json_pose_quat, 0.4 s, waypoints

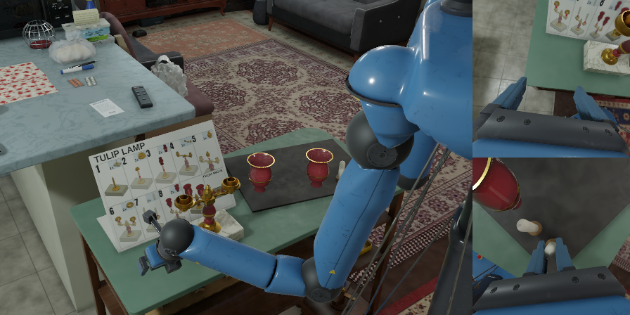R 332 -500 786, 36 10 -93, 27 -96 0, 21. L 533 327 879, 51 -27 -82, -45 -89 2, 94. Base. Camera -124 999 1783, 46 -71 -54, -84 -55 0
{"right": {"position": [0.332, -0.500, 0.786], "rotation": [0.025, -0.972, -0.136, -0.190], "gripper": 0.021}, "left": {"position": [0.533, 0.327, 0.879], "rotation": [0.078, 0.928, -0.218, 0.292], "gripper": 0.094}, "base": [0.000, 0.000, 0.000]}

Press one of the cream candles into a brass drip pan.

{"right": {"position": [0.334, -0.498, 0.825], "rotation": [0.016, -0.970, -0.142, -0.195], "gripper": 0.000}}
